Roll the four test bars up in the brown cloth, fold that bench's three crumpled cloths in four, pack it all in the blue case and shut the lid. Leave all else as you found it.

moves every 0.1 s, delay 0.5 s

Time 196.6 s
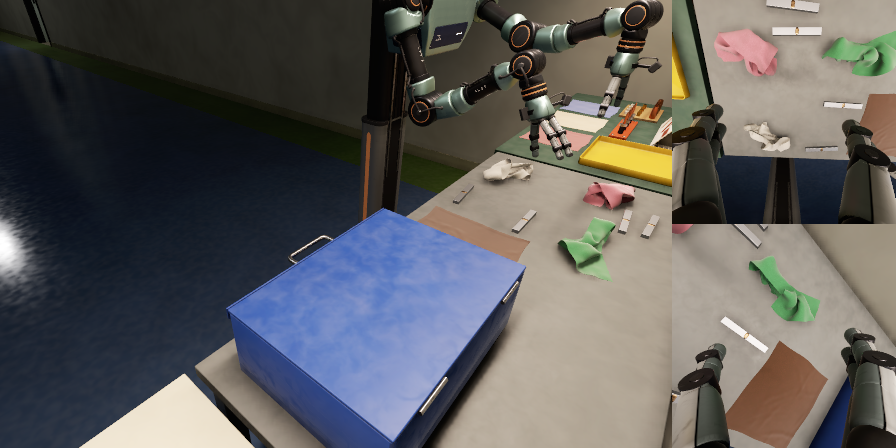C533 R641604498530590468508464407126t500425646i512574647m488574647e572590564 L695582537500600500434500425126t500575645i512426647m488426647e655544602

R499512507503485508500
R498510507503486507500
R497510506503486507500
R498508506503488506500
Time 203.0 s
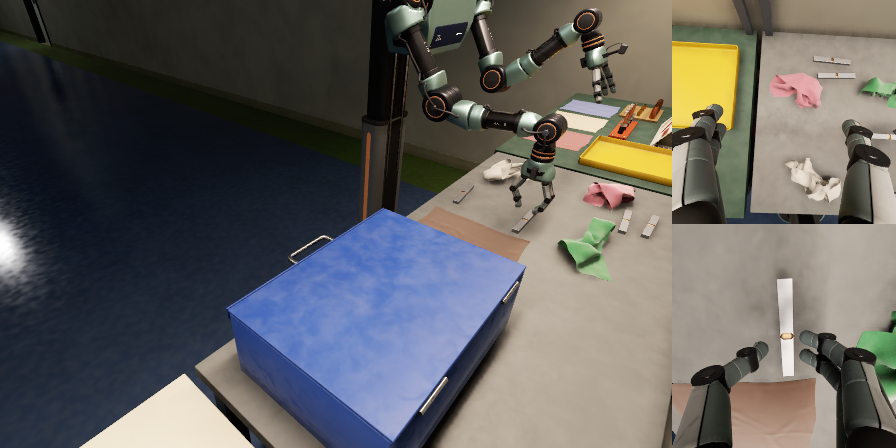C533 R643648506500600500575500433034t500474646i512525647m488525647e581584557 L716583579538586466434500425126t500575645i512426647m488426647e647586638

hold
hold
L499499501
hold
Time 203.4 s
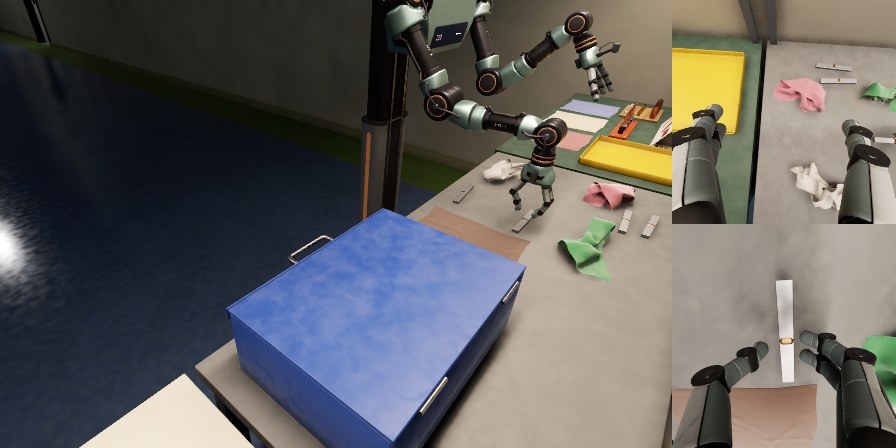C533 R643649506500600500575500433034t500474646i512525647m488525647e581584557 L717583582541584464434499425126t500575645i512426647m488426647e647587640

R499499500
hold
hold
R499507500
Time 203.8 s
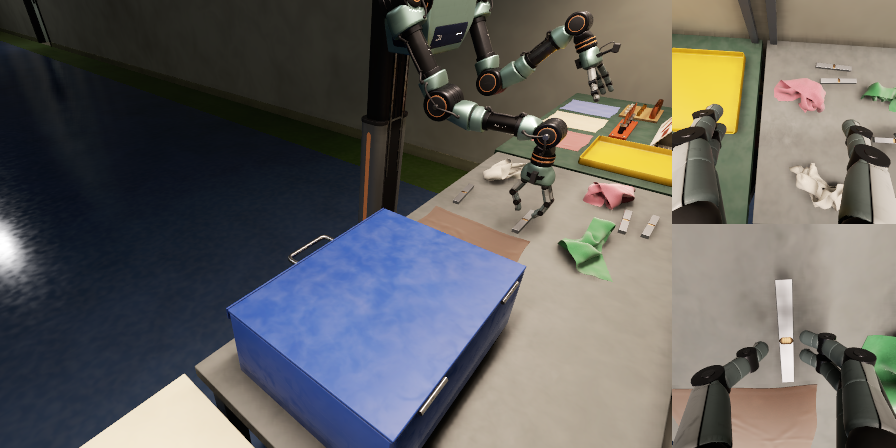C533 R643649506500600500575500434034t500474646i512525647m488525647e581584557 L717583582541584464434500425126t500575645i512426647m488426647e647587640

R499514500
R499514500
R500510500 L499499500
R500507500
R499505501
R499504501
